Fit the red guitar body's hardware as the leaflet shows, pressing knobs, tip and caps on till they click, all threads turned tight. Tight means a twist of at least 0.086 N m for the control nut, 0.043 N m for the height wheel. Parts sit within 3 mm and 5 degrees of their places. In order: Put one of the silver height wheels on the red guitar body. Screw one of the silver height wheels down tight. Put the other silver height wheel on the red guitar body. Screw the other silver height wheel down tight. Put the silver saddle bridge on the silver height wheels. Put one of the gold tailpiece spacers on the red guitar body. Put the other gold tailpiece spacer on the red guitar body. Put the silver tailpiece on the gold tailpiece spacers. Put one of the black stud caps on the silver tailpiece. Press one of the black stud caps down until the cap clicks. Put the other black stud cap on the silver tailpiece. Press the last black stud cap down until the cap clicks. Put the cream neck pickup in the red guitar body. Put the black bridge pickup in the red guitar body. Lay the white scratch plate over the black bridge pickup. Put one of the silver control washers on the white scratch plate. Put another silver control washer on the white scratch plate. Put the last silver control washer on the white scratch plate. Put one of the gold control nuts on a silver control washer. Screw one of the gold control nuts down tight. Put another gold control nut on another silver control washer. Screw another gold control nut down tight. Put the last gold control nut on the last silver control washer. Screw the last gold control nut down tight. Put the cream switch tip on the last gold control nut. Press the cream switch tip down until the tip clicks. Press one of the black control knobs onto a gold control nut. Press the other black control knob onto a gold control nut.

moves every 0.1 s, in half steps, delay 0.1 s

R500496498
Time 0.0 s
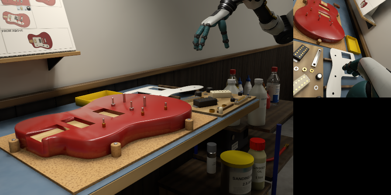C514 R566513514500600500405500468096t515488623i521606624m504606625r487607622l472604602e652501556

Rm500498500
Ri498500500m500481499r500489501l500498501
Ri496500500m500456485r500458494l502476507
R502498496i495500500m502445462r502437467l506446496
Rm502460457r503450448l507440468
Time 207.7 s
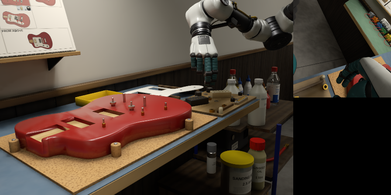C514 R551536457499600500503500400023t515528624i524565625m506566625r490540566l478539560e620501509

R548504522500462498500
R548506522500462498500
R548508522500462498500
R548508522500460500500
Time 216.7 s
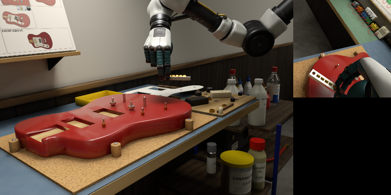C514 R513528449501600499481500402009t515534624i523558625m506558625r490543556l478541551e590506475

R409500469502540502500
R411502469502540502500
R413502469501540504500
R421506472501536504500
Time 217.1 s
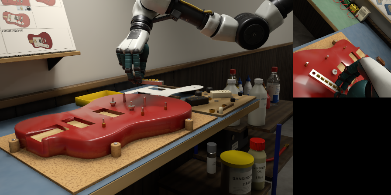C514 R494529442501600500455500411009t515534624i523558625m506558625r490543556l478541551e580499462

R430508475501532504500
R448512482502526502500
R463514487502520502500
R479514493502514502500
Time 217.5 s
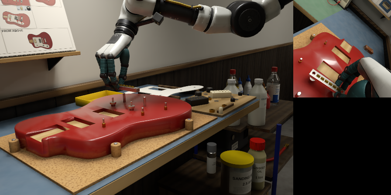C514 R480533438501600500436501423009t515534624i523558625m506558625r490543556l478541551e572489452

R492512499500510502500
R500506500
hold
R502496498502500502500
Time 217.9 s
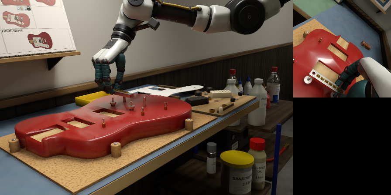C514 R478535437500600500433500426009t515534624i523558625m506558625r490543556l478541551e572488451

hold
hold
R504496500
R504500500
R506502501
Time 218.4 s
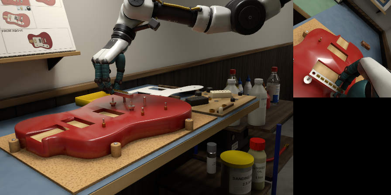C514 R478535437500600500433500426009t515534624i523558625m506558625r490543556l478541551e572489451

R506502501
R504502500t501517494i499491497m500492496l500501500
R502506498
R502506498
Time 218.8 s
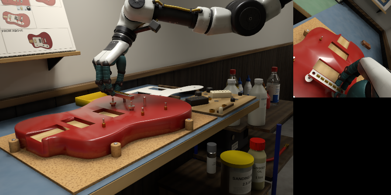C514 R479536438500600500433500426009t515534624i524558625m506558625r490543556l478542551e572489451

R504506499
R504506499
R504508499
R502508498
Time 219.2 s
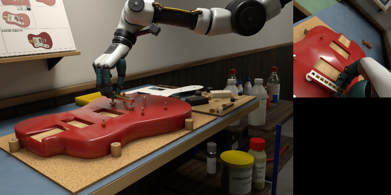C514 R479539438500600500433500426009t515534624i524558625m507558625r490543556l478542551e572490451

R502508498
R504506499
R504506499
R504504499
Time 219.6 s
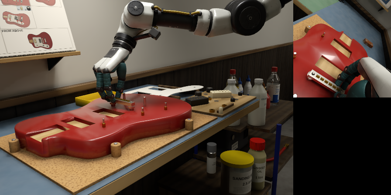C514 R479541438500600500433500426009t515534624i524558625m507558625r490543556l478542551e572489451

hold
hold
R504502499t501509498i499496499m500496499
Rt501500500i500500501m500499500
R504502499t500498500i500502500m500502500
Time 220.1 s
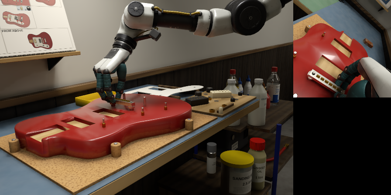C514 R479541438499600500433500426010t515533625i524558625m507558625r490543556l478542551e572489451

Rt500496500i500504500m500504500
Ri500503499
hold
Rt500500499i500502500m500501500r500499502l500499501
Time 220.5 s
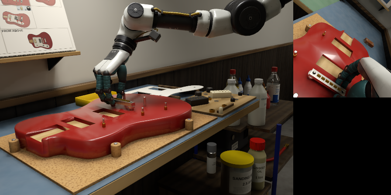C514 R479542438500600500433500426018t515529625i524562625m507562625r490543556l478542551e572489451

Rt500501500r500498506l501498505
R504492499r500499504l500499503
R502486498m500501500r500497504l501499505
R502476498r500498504l501499504
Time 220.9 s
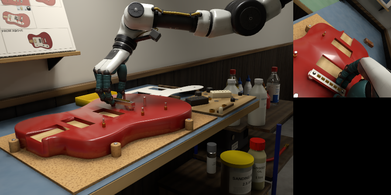C514 R479541438500600500433500426018t515530625i524563625m507563625r490541561l478540555e572489451

R502464498
R504462499l500500502
R504470499r500500502
R504482499l500500501
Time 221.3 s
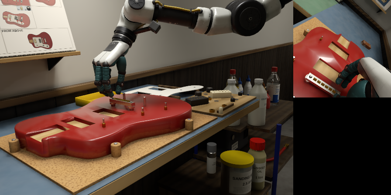C514 R479535438500600500433500426018t515530625i524563625m507563625r490539565l479539559e572490451

Rr500501501
hold
R502496500
hold
hold
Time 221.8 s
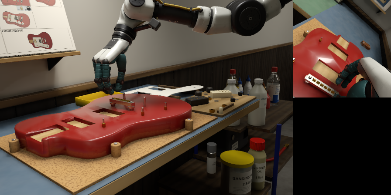C514 R479535438500600500433500426018t515530625i524563625m507563625r490540566l479539559e572489451

Rt500495501i499506502m499497498
Rt500483502i498520503m498485486
Rt500469501i497533501m499482469
Rt500465498i494533497m500485458
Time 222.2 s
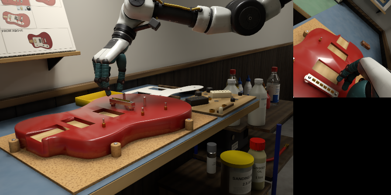C514 R479535438500600500433500426038t515514627i522584629m505548609r490540566l479539559e572489451

Rt500474496i494522495m501495466
Ri494510497m501500483
Ri497504498m500501494
Rm500500498
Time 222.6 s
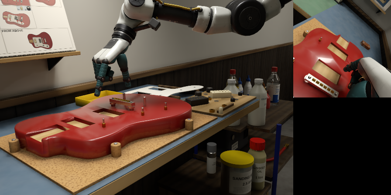C514 R479535438500600500433500426071t515488623i515605624m506544576r490540566l479539559e572489451

Rt500502501i500499501
R508496499t500515501i500483499
R516496500t500513501i500482498
R530496504500502500500t500512500i500487495
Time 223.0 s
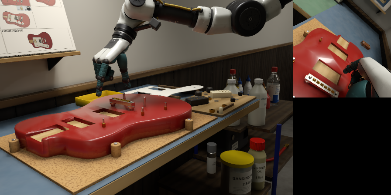C514 R480535438500600500433500426054t515498624i515589624m506543574r490540566l479539559e573491451

R545496508500504500500i501488484
R565496510500504500500i501489486
R585498512500504500500t500500497i501490490
R599498514498504500500t501506493i501491497
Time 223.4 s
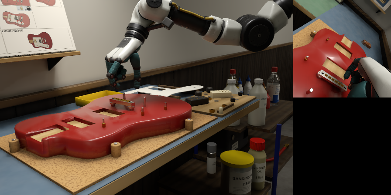C514 R489534440499600500431500428041t515504624i516576609m506543574r490540566l479539559e580500455

R607498517498506498500t501511485i500494500
R607498517500506498500t501510484i501495500
R603498517500506498500t500509489i500496500
R593500515t501509496
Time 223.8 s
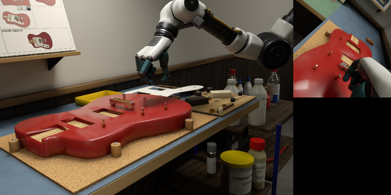C514 R513534444499600500428499431024t516517608i517568608m506543574r490540566l479539559e602517467

R587504515500504498500t501510499i500499500
R579506512500504498500t500501499i501497499m500500499
R573508511498504498500t500501500i500499500m500501500
R567510510498504500500t500502500
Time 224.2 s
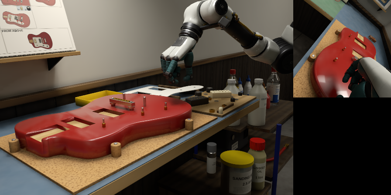C514 R530536446499600500426500433017t517523606i518565607m506543574r490540566l479539559e617521478

R563514510500504500500m500500501
R556516507500504498500t500501499i500499499
R550518506t501504498i501495498m500500498r500500499l500500499
R544522505500502500500t501502500i500501500m501500500r500500501l501500500
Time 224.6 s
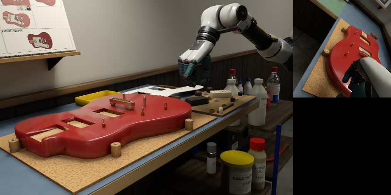C514 R541540449500600500424500435013t517527606i518565607m506543574r490540565l479539559e629520486

R538526505500502500500i500501501m500500501r500500501
R532528504500504500500m500500501l500500501
R526530503
R520534500
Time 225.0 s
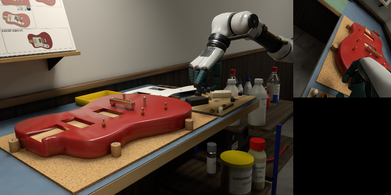C514 R548546450499600500422499437012t518528606i518566608m506544574r490540566l479539560e639520489

R512536499500502500500
R506532499
R504526499
R502516498
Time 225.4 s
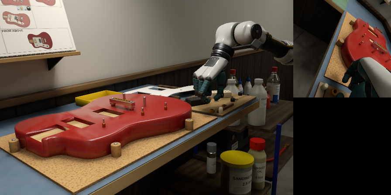C514 R550553450500600500422499438012t518528606i518566608m506544574r490540566l479539560e643521487

hold
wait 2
R498498498
R496502498
R496504498
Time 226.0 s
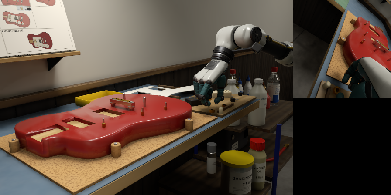C514 R550554450499600500422499437012t518528606i518566608m506544574r490540566l479539560e643522486

R496504498500502498500
R498506498
R500508498
R500508498
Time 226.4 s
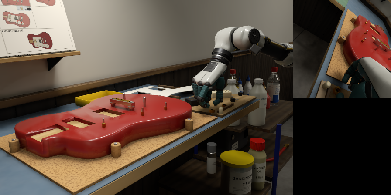C514 R550556450500600500421500438012t518528606i518566608m506544574r490540566l479539560e643522485

R500508498
R500508498
R500510498
hold
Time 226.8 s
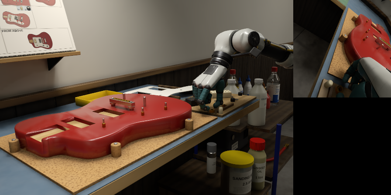C514 R550558450500600500421500438012t518528606i518566608m506544574r490540566l479539560e643523484

hold
hold
Rt500505500i501495500
hold
Ri500495500
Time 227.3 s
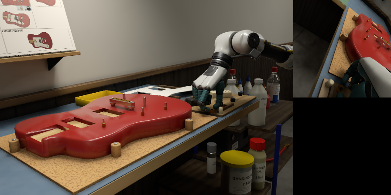C514 R550558450500600500421500438006t518531607i518562608m506544574r490540566l479539560e644523484

Rt500502500i500495500
Ri500495500
Rt500502500i500497500
R500500498t500500499i500498499r500500499l500500499
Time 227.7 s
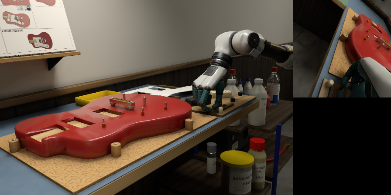C514 R550558450500600500421500438003t518533607i518558609m506543574r490540566l479539560e643523484

R500500498t501502497i501497497m500500498r500500497l500500498
Rm500500497l501500497
Rt500504498i501495498m500500497r500500497
Rt500505498m500500497r500500497l501500498
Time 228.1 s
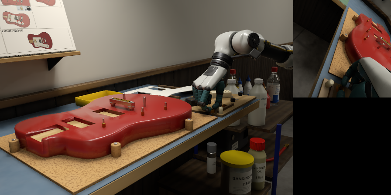C514 R550558450500600500421500438003t518533606i519558607m506544571r490540563l479539557e644523484

Ri501494498m500500497r500500497l500500498
Rt500506497i501493497m500500497r500500497l500500498
hold
R500494498m500500497r500500497l500501498
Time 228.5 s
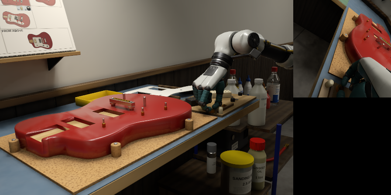C514 R550558450500600500421500438003t518533607i518558608m506544568r491540560l479539555e644523484

R500486498
R500470498m500500497r500501498l500501498
R498454498502502502500
R496446498502508502500
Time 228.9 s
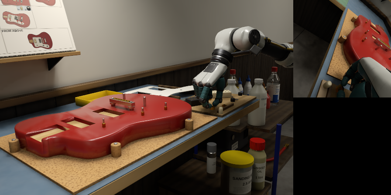C514 R550553450500600500421500439003t518533607i518558608m507544565r491541558l479541553e643522486

R494448497500514500500m500501498r499501499l500501498
R488450497500518498500
R482452496500518500500
R476456497500518500500r500501499
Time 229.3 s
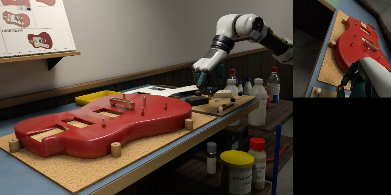C514 R547543450500600500415500448003t518533607i518558608m507545563r490542557l478542551e639522485

R472460497500518500500
R466464498500520500500
R460468497500520500500
R454472496502520500500
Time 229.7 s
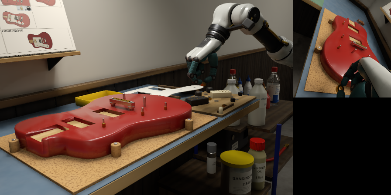C514 R541536450500600499408500460003t518533607i518558608m507545563r490542556l478542551e631524479

R448476496502522500500
R442480495500524500500
R438482496500524500500
R432486498502526500500
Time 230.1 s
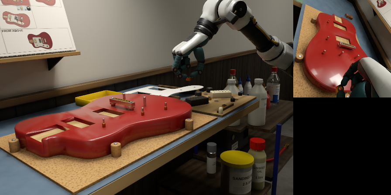C514 R529532450500600499403500476003t518533607i518558608m507545563r490542556l478542551e619524467

R426490497502530500500
R418494496502534500500
R408496497502536502500
R402500496502538502500
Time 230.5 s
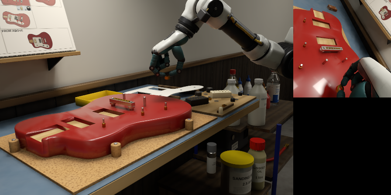C514 R512531450501600500400501499003t518533607i518558608m507545563r490542556l478542551e605520455

R400502496500540502500
R408504497500538502500
R420508498502532502500
R438512498502526502500
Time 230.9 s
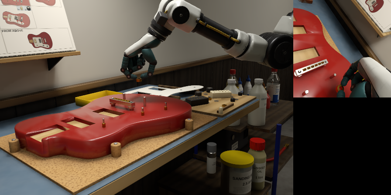C514 R492533450501600500403501524003t518533607i518558608m507545563r490542556l478542551e591511446

R454514498502522502500
R470516498502516502500
R486514498502510502500
R496510500500506502500
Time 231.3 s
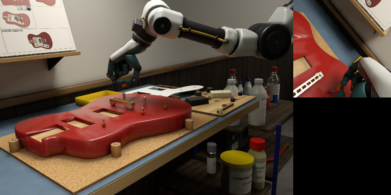C514 R485536450501600500407500536003t518533607i518558608m507545563r490542556l478542551e586506443

hold
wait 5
R504496499
hold
R504494500
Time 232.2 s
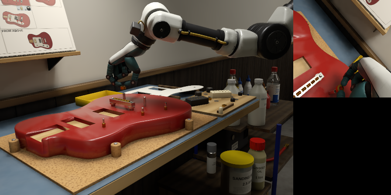C514 R485537450500600500407500537003t518533607i518558608m507545563r490542556l478542551e586506443

hold
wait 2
R502498496
R502502496
R502504496500500502500
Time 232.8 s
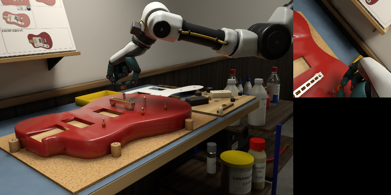C514 R485537450500600500407500537003t518533607i518558608m507545563r490542556l478542551e586506443

R502504496
R502504496
R502506496t501507496r500501500
R504508499
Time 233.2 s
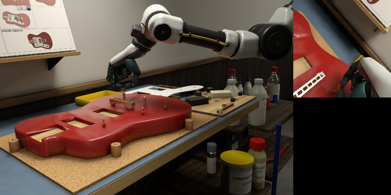C514 R485539450499600500407499537003t518533607i518558608m507545563r490542556l478542551e587507443

R504508499
R502508498
R502508498
R502508498
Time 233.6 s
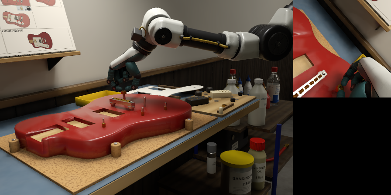C514 R485541449499600500407500537003t518533607i518558608m507545563r490543556l478542551e587507443

R502508498
R502508498
R502508498
R502508498
